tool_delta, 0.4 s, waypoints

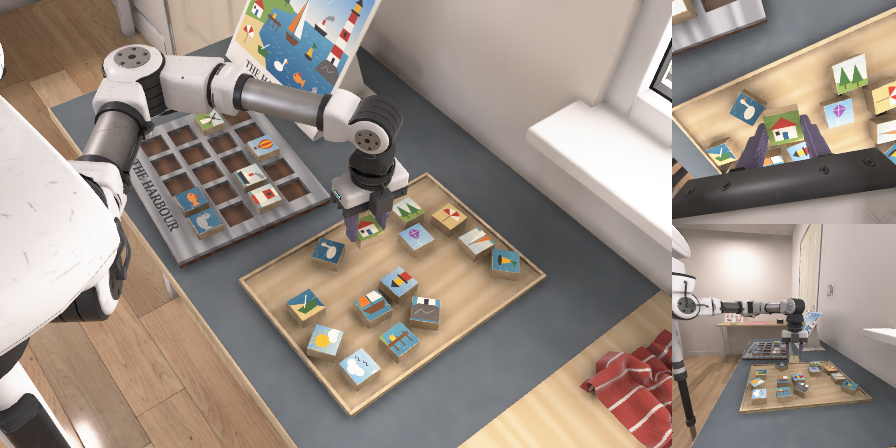R 73 903 756, 0 100 0, 88 0 48, 44. Base. Camera 982, 2 76 64, 100 -3 0

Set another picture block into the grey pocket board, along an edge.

R625446491500500553490
